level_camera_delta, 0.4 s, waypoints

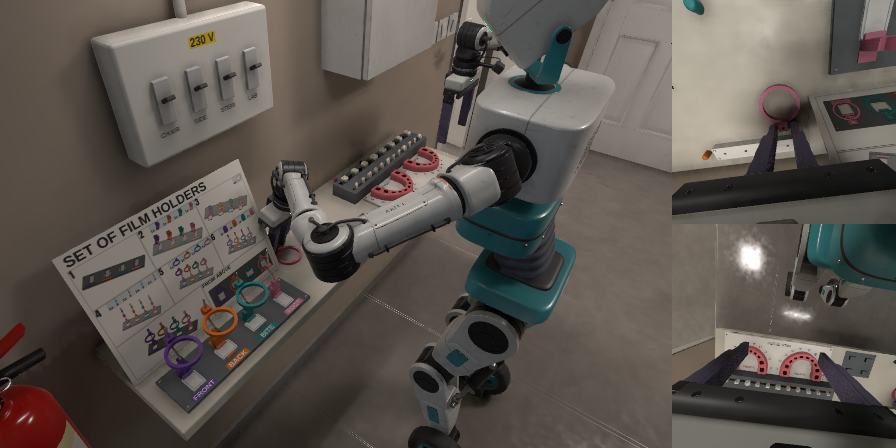R 347 573 1148, 0 100 0, -59 0 -81, 128. L -148 775 868, -22 96 17, -59 0 -80, 25. Base. Camera 795, 1 63 78, 100 -2 0

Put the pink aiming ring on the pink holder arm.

R500500500 L500500500500500500475 B500500500
